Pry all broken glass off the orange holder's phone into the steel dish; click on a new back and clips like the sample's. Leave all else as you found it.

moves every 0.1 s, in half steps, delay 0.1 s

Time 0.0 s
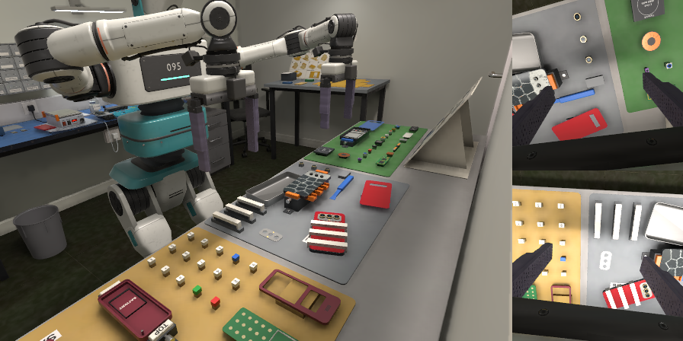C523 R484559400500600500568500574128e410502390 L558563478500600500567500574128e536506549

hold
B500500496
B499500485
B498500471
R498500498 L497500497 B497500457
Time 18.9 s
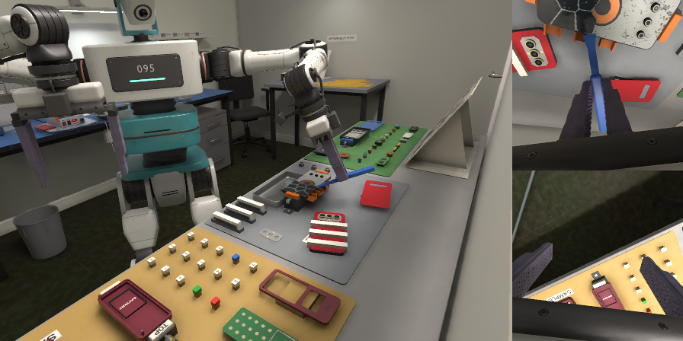C523 R415559382500600500595500530128e346502411 L552585426542590491520500598015e543516504

L477506497500508500500
L482504500500514500500
L480504504500516500500
L480504511500514500500
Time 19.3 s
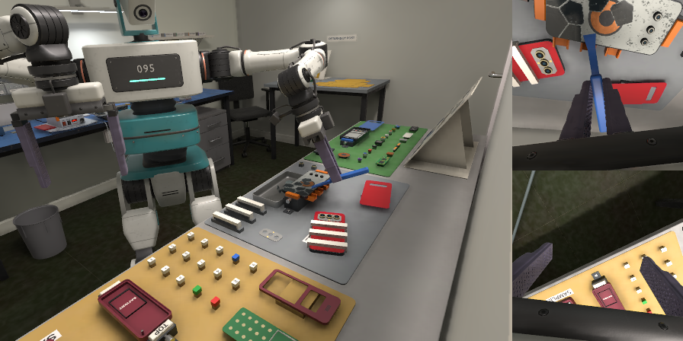C523 R415559382500600500595500530128e346502411 L547585426540591488528500596015e544516505

L479504517500512500500
L478504521500508500500
L476504522500506498500
L476504522
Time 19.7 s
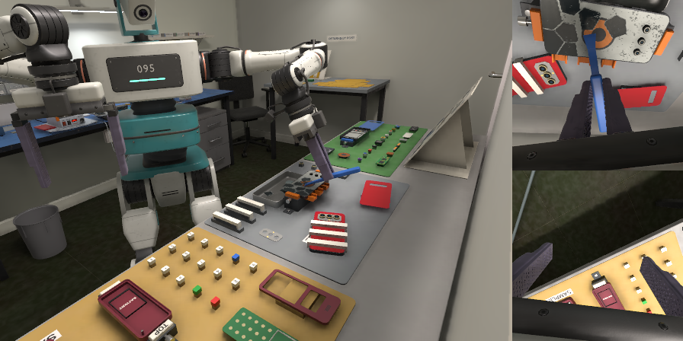C523 R415559382500600500595500530128e346502411 L543585429539591485534501594015e544516508

L474504522502502500500e502496510
L476506522e502496508
L482504518e498496502
L488504511
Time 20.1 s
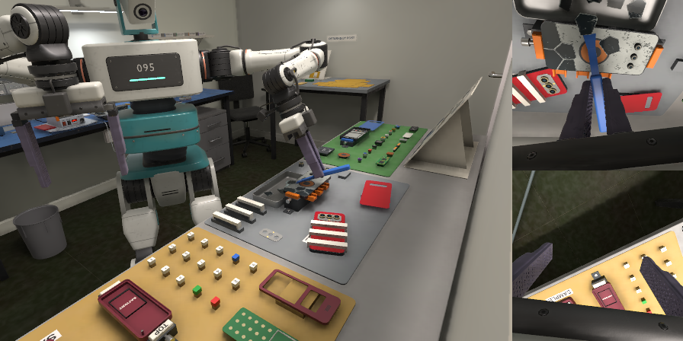C523 R415559382500600500595500530128e346502411 L538585433539591485535500593015e545516510

L495504505
hold
hold
hold
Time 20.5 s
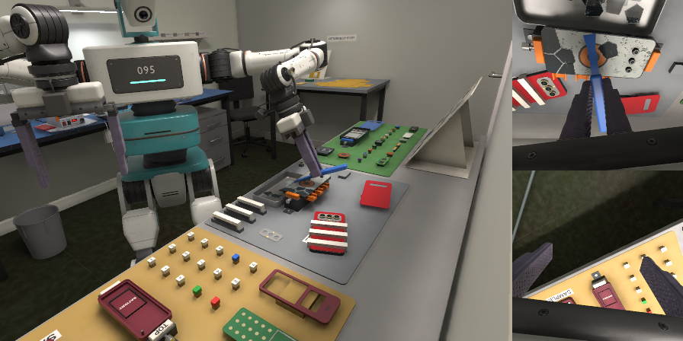C523 R415559382500600500595500530128e346503411 L537585434539591485535500594015e545515510

hold
L502498500500504500500
L507492496500508500500
L524490490500516498500
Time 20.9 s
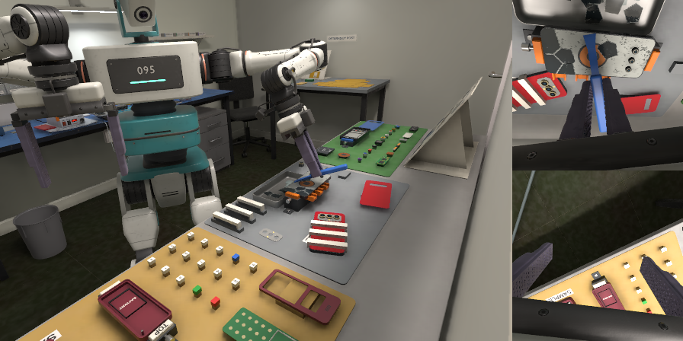C523 R415559382500600500595500530128e346503411 L538585434539591484537500593015e545515511

L542494486500522500500
L546498486500522500500
L540502487500520500500
L527508492500512498500
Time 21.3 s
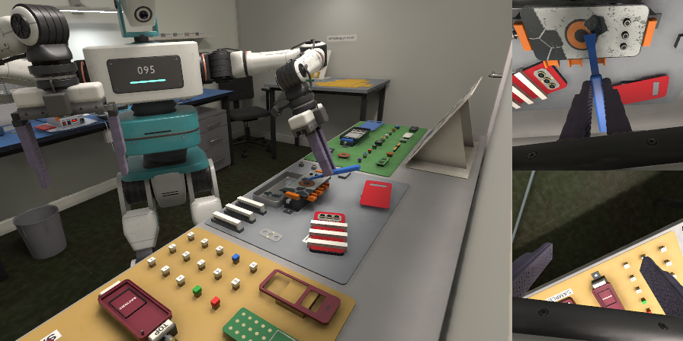C523 R415559382500600500595500530128e346503411 L546584431536591479551500586015e545516515

L512512497
L497510505
L486506511
L479506517500500500500
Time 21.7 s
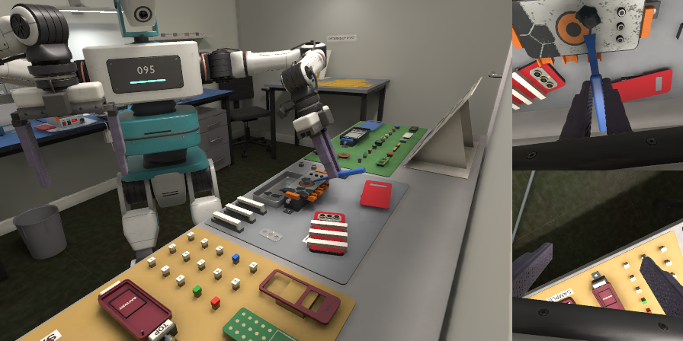C523 R415559382500600500595500530128e346503411 L547585431536590477554500584015e545517518

L477506517
L476506520
L476506520
L477506517
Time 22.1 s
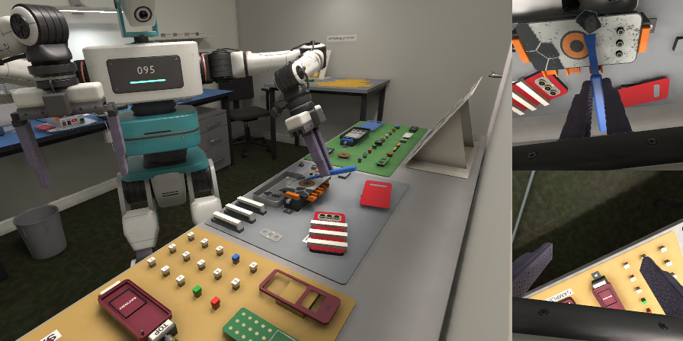C523 R415559382500600500595500530128e346503411 L542585435536590477554500584015e546517520

L483504514
L492498510500496500500
L502492502500490500500
L515490484500482500500
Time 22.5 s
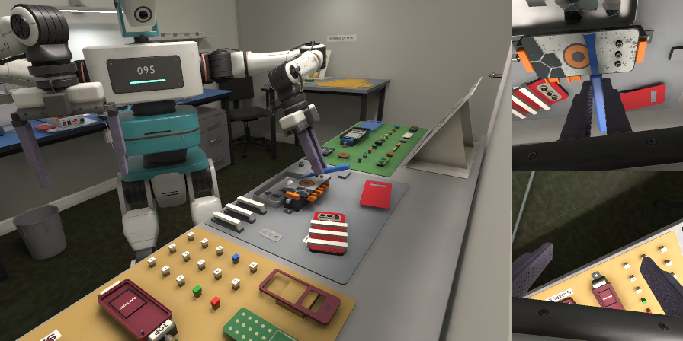C523 R415559382500600500595500530128e346503411 L540585436536591478552500585015e546518520

L524494470500476500500
L531500462500470500500e494486444
L534500462500468500500
L531500464500470500500
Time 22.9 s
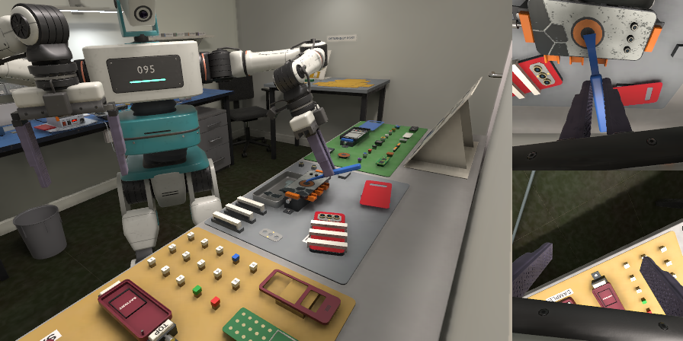C523 R415559382500600500595500530128e346502411 L547584429540591487532500595015e544515508

L524502470500476500500
L514506480498486498500
L506512488
L498510490
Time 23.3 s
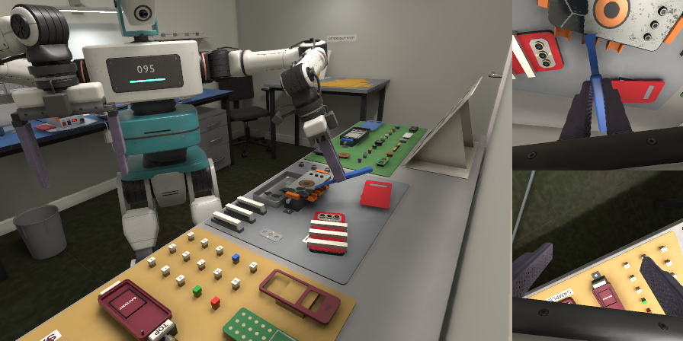C523 R415559382500600500595500530128e346502411 L550585424541591491520500598015e543515502

L492504490
L486504493
L483504496500502500500
L478504495500510500500
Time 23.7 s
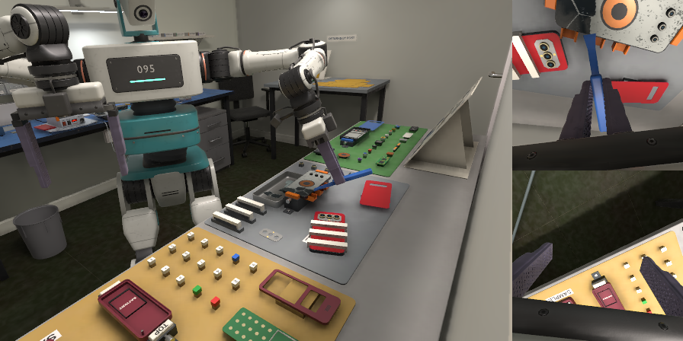C523 R415559382500600500595500530128e346502411 L549585423542590491520500598015e542515500

L482504494500520500500
L483504496500526500500
L481504498500528500500
L479504507500522500500
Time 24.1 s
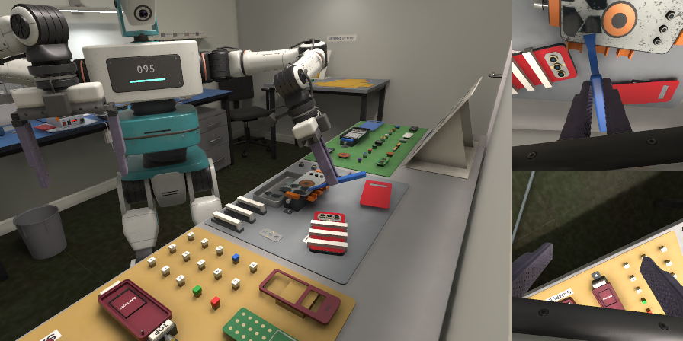C523 R415559382500600500595500530128e346502411 L544585421539591484537500593015e543516502

L479504515500514500500
L478504519500510498500
L478504521500506498500
L476504522502504500500e503494512
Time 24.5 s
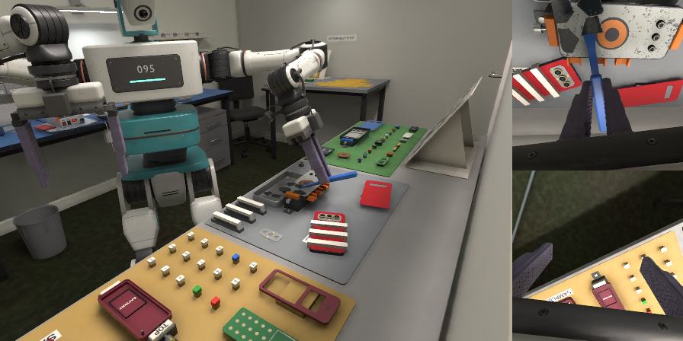C523 R415559382500600500595500530128e346502411 L540585424538590481543501590015e544516505

L474504520
L476504520
L481504517
L490504510
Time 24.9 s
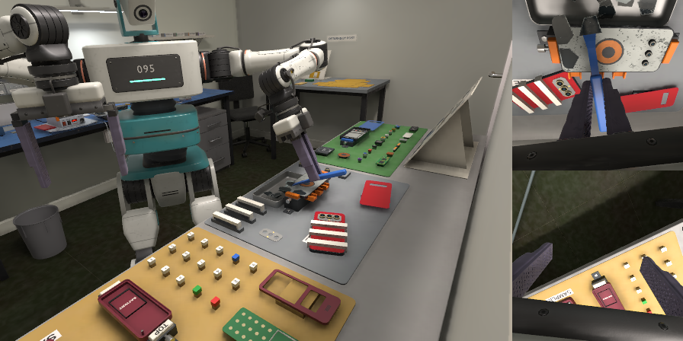C523 R415559382500600500595500530128e346502411 L535585428538591481544500590015e544515507

L495504505
hold
hold
hold
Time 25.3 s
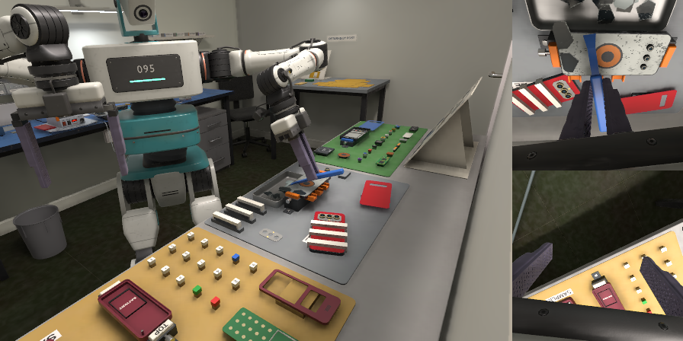C523 R415559382500600500595500530128e346502411 L534585429538591481544500590015e544515507

L500502502
L502498502500498500500
L506492499500494500500
L516490488500488500500
L527494475500482500500
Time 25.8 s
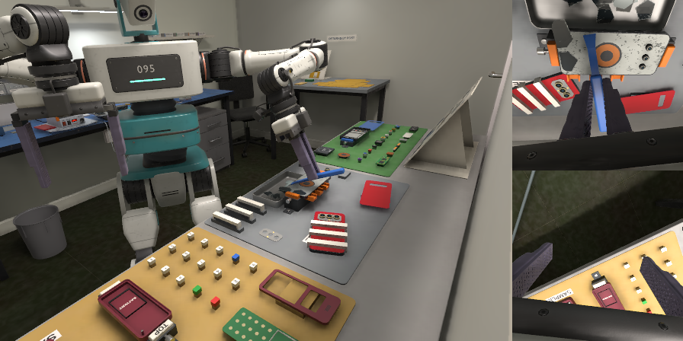C523 R415559382500600500595500530128e346502411 L535584429538591483541500591015e544515506

L542498466500478498500
L547500461500476498500
L538500467498478500500
L525502476498484500500
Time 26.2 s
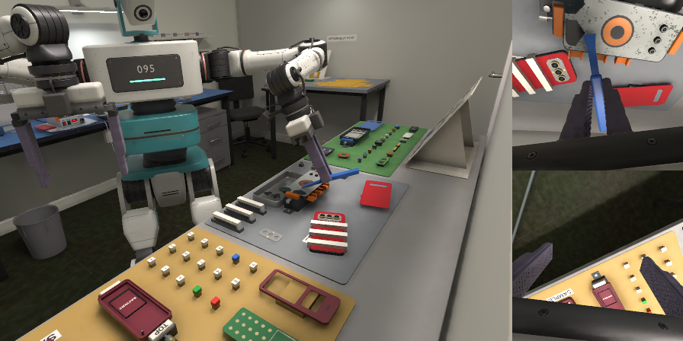C523 R415559382500600500595500530128e346502411 L543584422541591489527499596015e542515499

L515508486
L506512492
L498510492
L492504490
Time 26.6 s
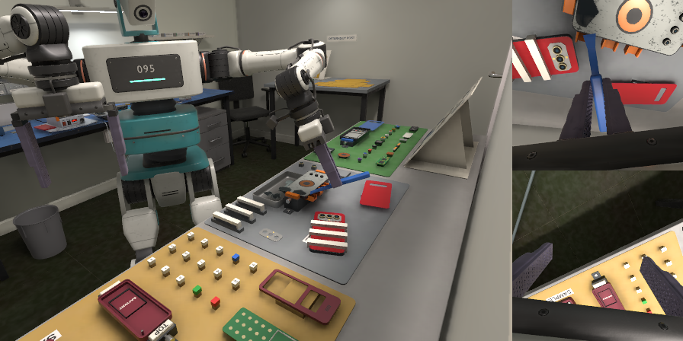C523 R415559382500600500595500530128e346502411 L547585418541591491520500598015e541516495

L489504488500506498500e495494489
L489504488500514498500
L489504488500524498500
L487504487500530500500
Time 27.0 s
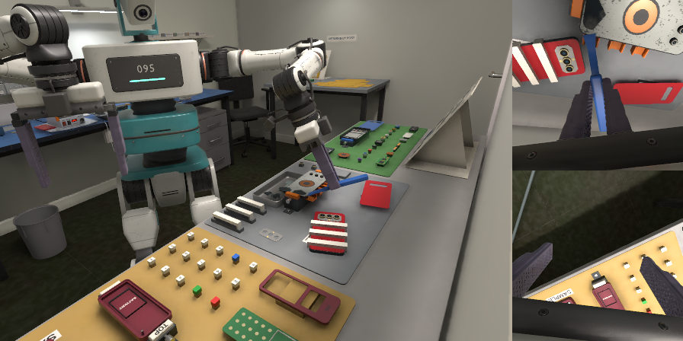C523 R415559382500600500595500530128e346502411 L544585416541591488528500596015e540515495

L483504489500532500500
L480504492500532500500
L478504495500530500500
L479504499500526500500
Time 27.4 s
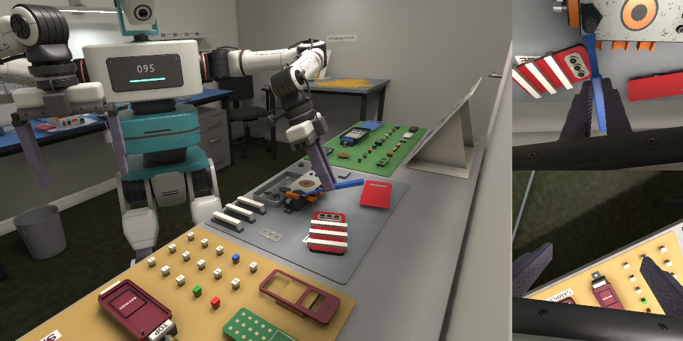C523 R415559382500600500595500530128e346502411 L541585413537591480547500588015e541515497

L477504507500518500500
L474504514500510498500
L473504518500506498500
L474506520500504500500
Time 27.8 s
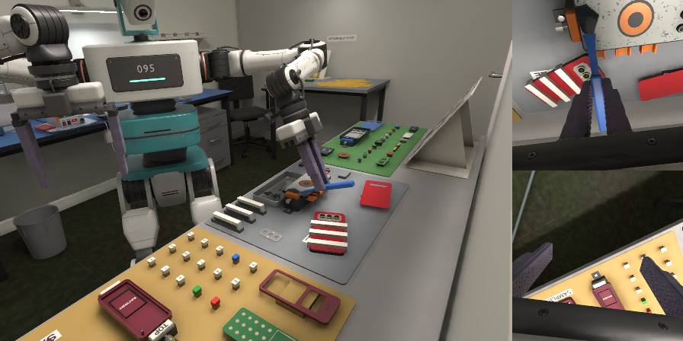C523 R415559382500600500595500530128e346502411 L535585415535590475559500581015e542516500

L474506522
L474506522e502492508
L478506519e501494506
L481506517
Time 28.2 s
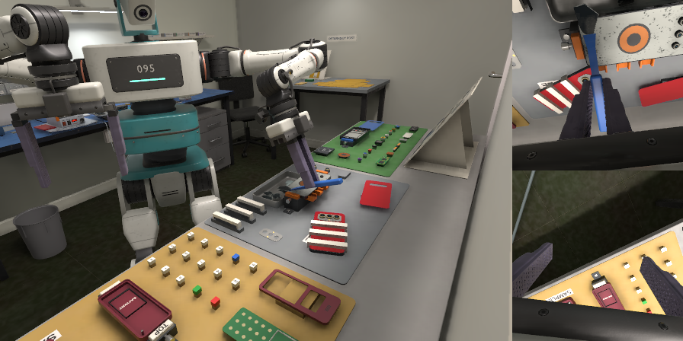C523 R415559382500600500595500530128e346502411 L530585419534590474560501580015e543515502

L488506511
hold
hold
hold
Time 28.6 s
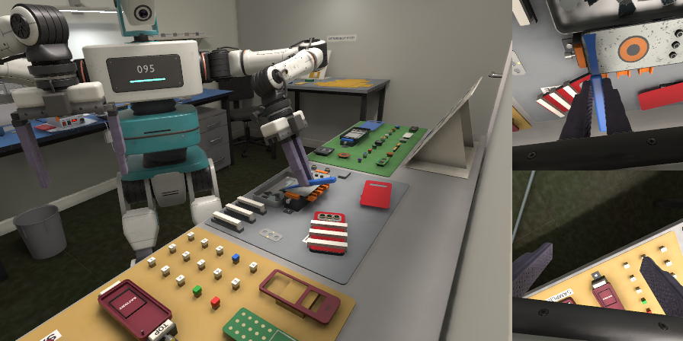C523 R415559382500600500595500530128e346502411 L528585420534591474560500580015e543515502

L501504504
L501496504502498500500
L503488505502492502500
L513486513503474505500
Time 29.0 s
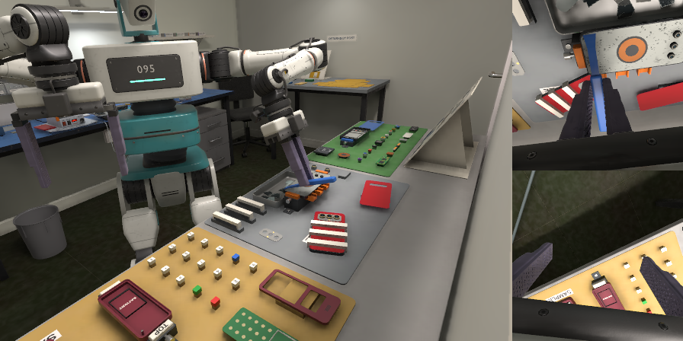C523 R415559382500600500595500530128e346502411 L528585421534591476559500581015e543515502

L526490525505456511500
L536494531505446515500
L539498536505440515500
L539500536504436516500e502498508
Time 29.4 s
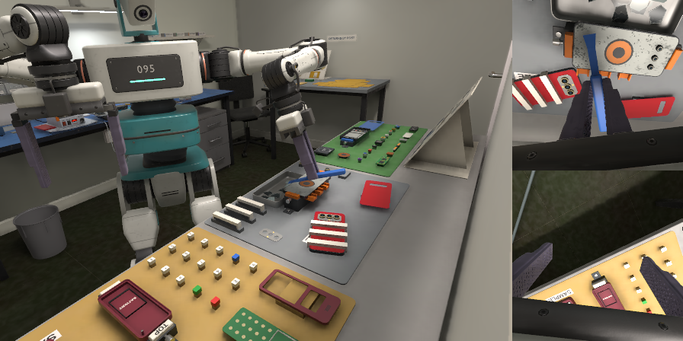C523 R415559382500600500595500530128e346502411 L534583426531594490528501596015e543514502

L539502536502436516500e503496514
L538502534500436516500
L538500532498436517500
L540500532496436517500
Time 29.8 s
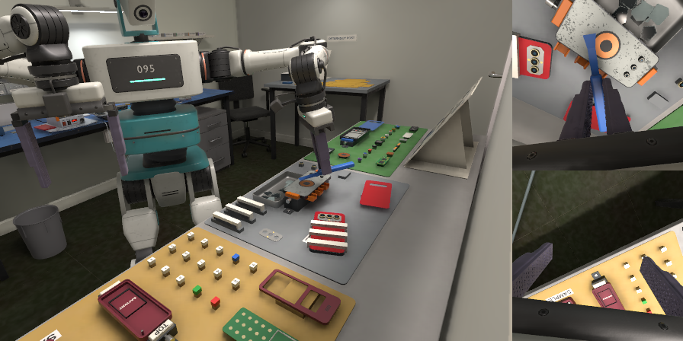C523 R415559382500600500595500530128e346502411 L544583435518598505473500596015e544515506

L540502530493436516500
L537504529491438514500
L537506529489440513500
L539514526490446508500
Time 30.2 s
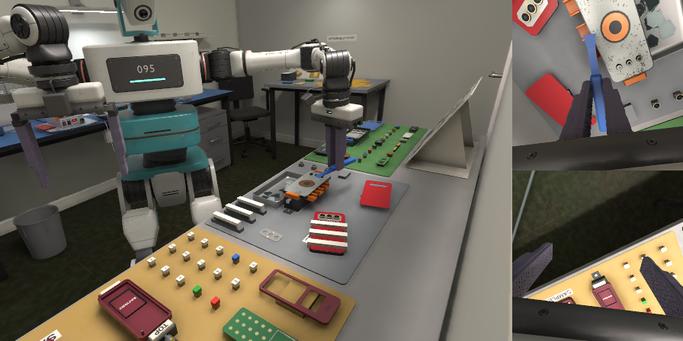C523 R415559382500600500595500530128e346502411 L551584441505600504436500577015e545516511

L538528524491458506500
L529550518495476503500
L517566511
L507564505e502508498
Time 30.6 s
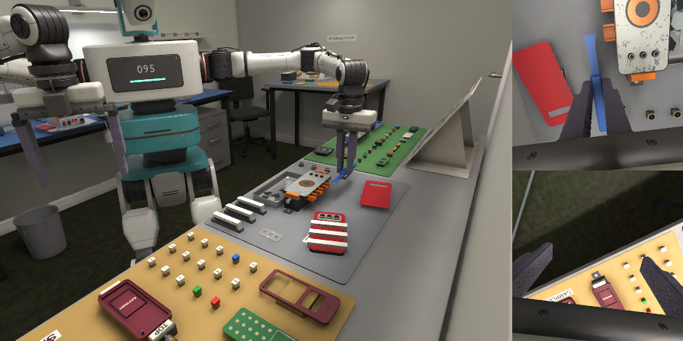C523 R415559382500600500595500530128e346502411 L558592445500600500418500557015e546519519

L502550502e501506496
L500536500e501506496
L498526500500500500512e501504496
hold
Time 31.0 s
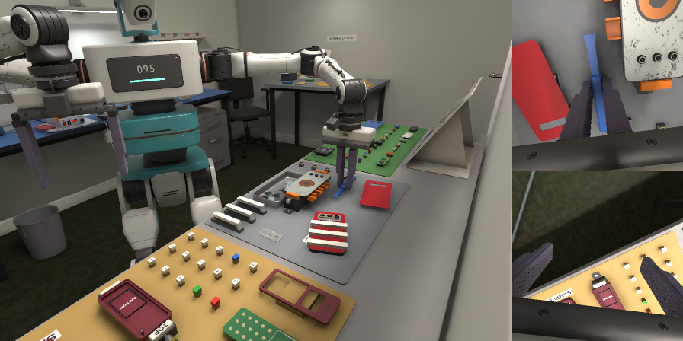C523 R415559382500600500595500530128e346502411 L559602446501600500418501557016e546521518

L500508500498500502500
hold
hold
hold
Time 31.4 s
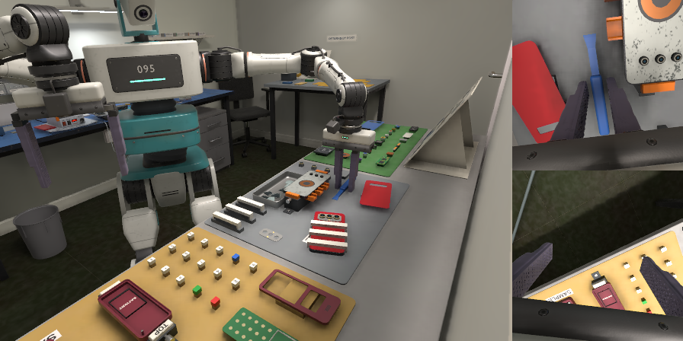C523 R415559382500600500595500530128e346502411 L559603446500600500418500557027e546521518

hold
L500486500
L500470500
L500452498500504500500
L498444498500512500500
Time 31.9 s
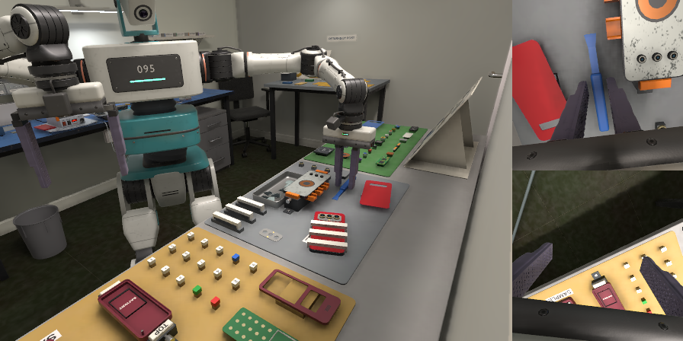C523 R415559382500600500595500530128e346502411 L559600446500600499418500557027e546520519

L500452500500538500500
L502464500500566500540
L508474498500578500540
L515480495502580500540
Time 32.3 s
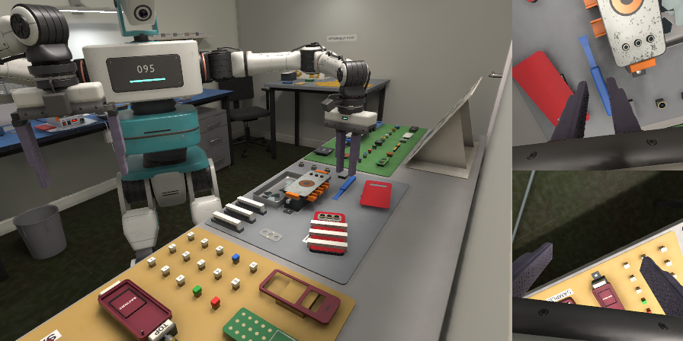C523 R415559382500600500595500530128e346502411 L559590445500600499437501578027e546519520

L521486493502580500540
L524492490500580500540e498494484
L526498490500580500537e498494484
L526500490500582500500e498494482
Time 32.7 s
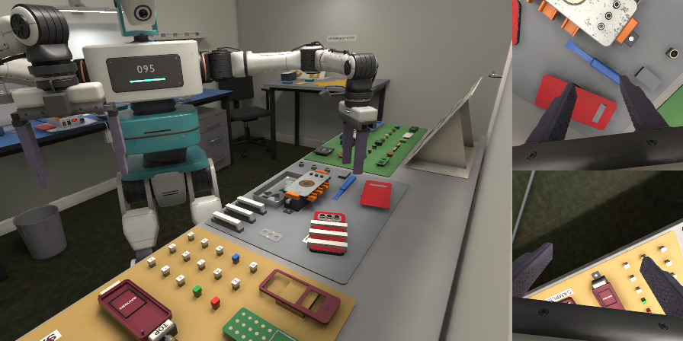C523 R415559382500600500595500530128e346502411 L563586444500600500493500600067e546518517

L526504490500582500500
L528506490500580498500
L526510490500580498500
L525512492500580500500
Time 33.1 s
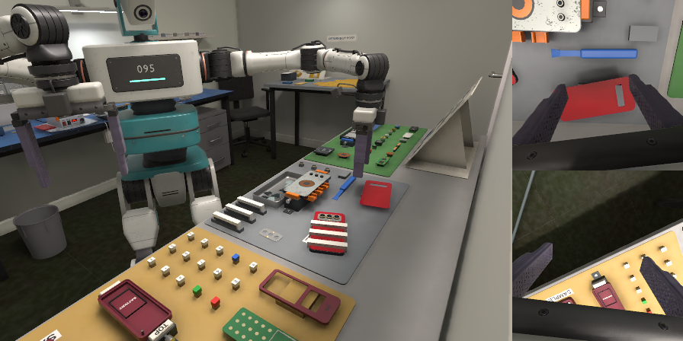C523 R415559382500600500595500530128e346502411 L570587442500600500558500582089e545518512

L523516493500580500500
L523518491500582498500
L521518491500582498500e496502482
L519518494500580498500e496498482
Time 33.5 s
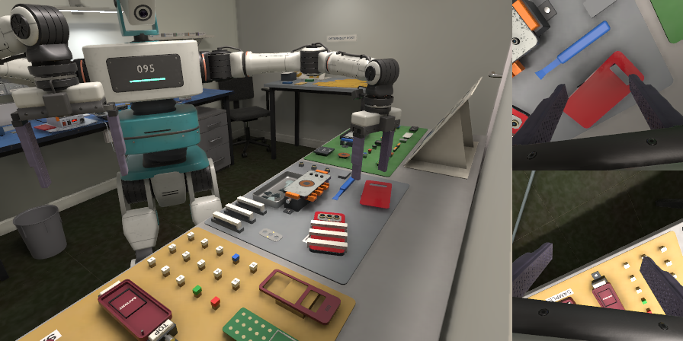C523 R415559382500600500595500530128e346502411 L574590440499600500591501541089e545519509

L519522494500580498500
L517522494500578500500
L515518495500566500500
L511514495500550500500
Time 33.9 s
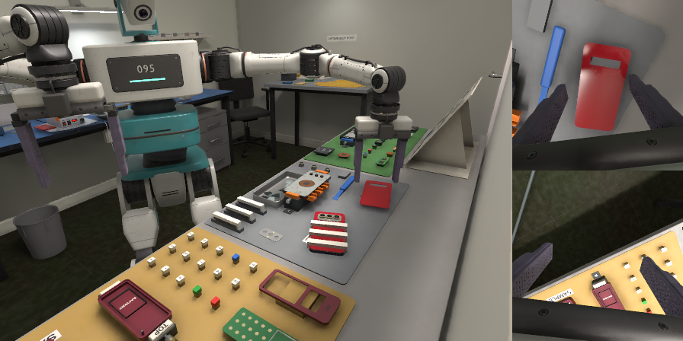C523 R415559382500600500595500530128e346502411 L578595439500600500598500482089e544520505

L506508499500528498500
hold
hold
hold
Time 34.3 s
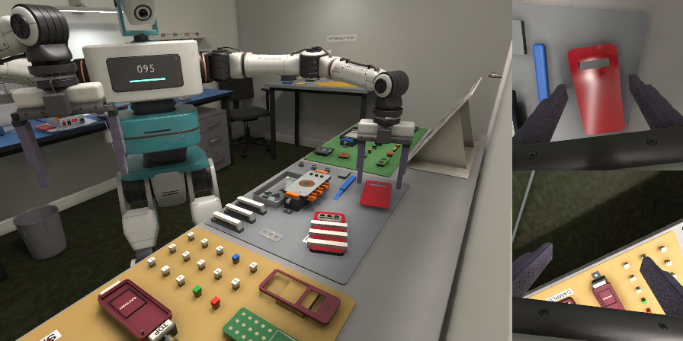C523 R415559382500600500595500530128e346502411 L580597438500600500591500459089e543521503

L497510497
L494520493
L495524495
L498522498
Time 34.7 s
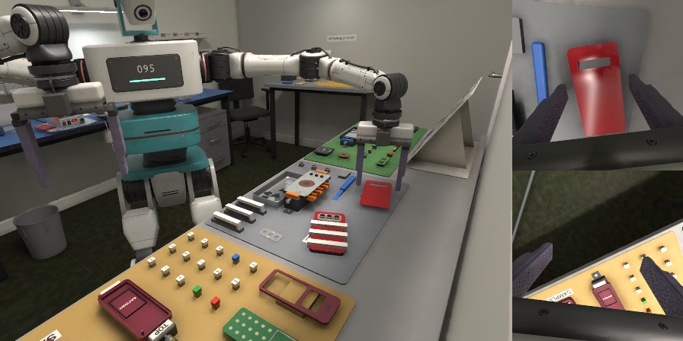C523 R415559382500600500595500530128e346502411 L579599437500600500591500459089e543522503

L500512498
hold
hold
L500500500500500502473
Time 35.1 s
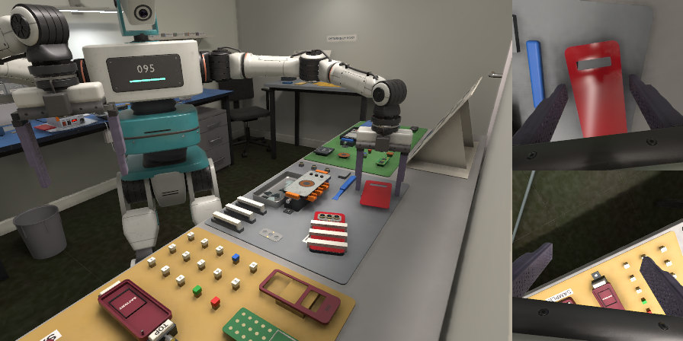C523 R415559382500600500595500530128e346502411 L579602437500600500591500459089e543523502

hold
hold
L500500502
hold
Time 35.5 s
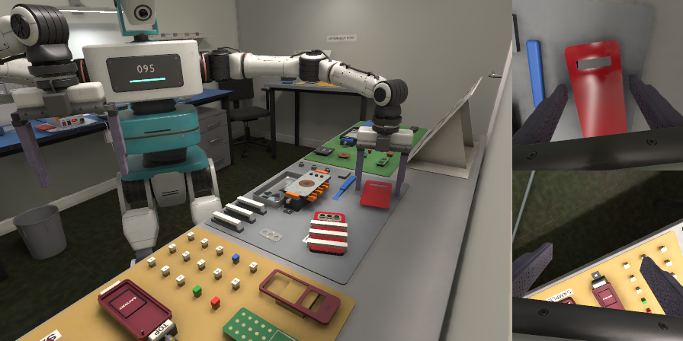C523 R415559382500600500595500530128e346502411 L579602437499600500591501459084e543523502

hold
L500498500
L500486500
L500472500500502500500
